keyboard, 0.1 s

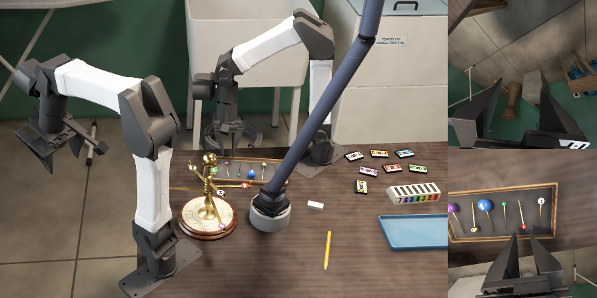R 50 908 1211, 3 99 -17, -100 1 -9, 25. L -339 783 993, -24 95 20, -58 2 -82, 75. Camera 946, 2 59 80, 100 -4 0

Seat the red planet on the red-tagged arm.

R> f1 s1 L> s1
